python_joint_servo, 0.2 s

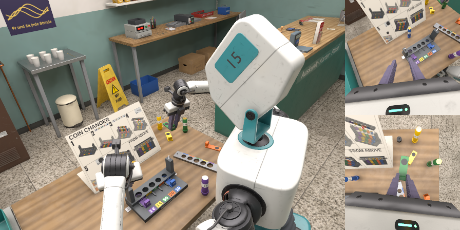R joints 94 52 -84 99 -101 91 71, 542 -282 156, 28 -7 -96, -41 -91 -6, 23. L joints 75 66 -47 124 -88 86 16, 450 213 242, 42 -35 -84, -65 -76 0, 44. Torso joints 316. Base. Camera -29 600 878, 46 -71 -53, -86 -51 -6
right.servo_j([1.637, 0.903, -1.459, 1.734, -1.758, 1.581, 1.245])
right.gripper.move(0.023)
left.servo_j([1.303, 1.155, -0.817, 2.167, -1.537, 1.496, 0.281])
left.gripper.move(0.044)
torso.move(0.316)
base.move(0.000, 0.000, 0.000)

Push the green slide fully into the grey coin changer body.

right.servo_j([1.689, 0.859, -1.464, 1.826, -1.696, 1.596, 1.255])
right.gripper.move(0.001)
left.servo_j([1.305, 1.155, -0.816, 2.166, -1.536, 1.498, 0.281])
torso.move(0.315)
